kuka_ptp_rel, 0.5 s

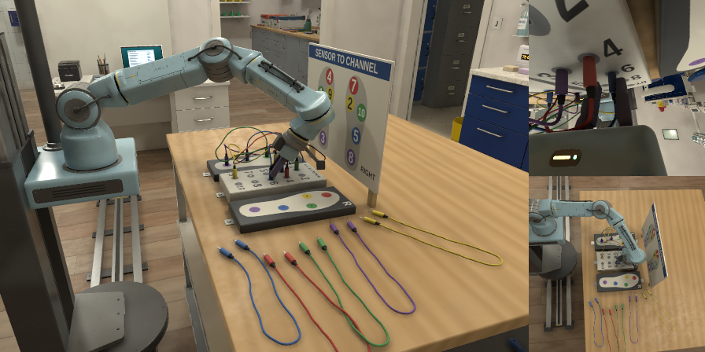R joints 7 70 -53 65 -4 113 103, 530 -304 61, -51 14 -85, -27 -96 0, 23. Torso joints 515. Base. Camera 205 -1211 480, 28 87 -41, 95 -31 0

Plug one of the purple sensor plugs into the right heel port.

PTP_REL {A1 0.64, A2 -4.76, A3 0.04, A4 -2.08, A5 -7.01, A6 5.74, A7 -3.89}
GRIP(22.7)
